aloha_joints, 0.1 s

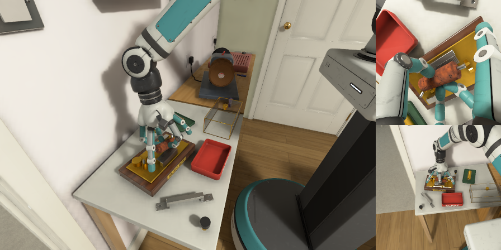R joints -19 60 74 10 58 30, 614 235 72, -22 7 -97, 93 -28 -24, 23, tips 0 -23 132, 94 -31 143, 10 14 132, -7 16 132, -91 -30 144. Torso joints 720. Camera 447 606 443, 20 -78 -59, -96 -27 2
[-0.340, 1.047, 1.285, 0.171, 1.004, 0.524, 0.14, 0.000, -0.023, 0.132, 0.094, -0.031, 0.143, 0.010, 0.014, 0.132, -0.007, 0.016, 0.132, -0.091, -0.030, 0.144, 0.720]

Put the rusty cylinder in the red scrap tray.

[-0.354, 0.902, 1.553, 0.157, 0.843, 0.504, 0.05, 0.000, -0.014, 0.127, 0.095, -0.031, 0.142, 0.007, 0.006, 0.127, -0.009, 0.006, 0.128, -0.089, -0.029, 0.145, 0.720]
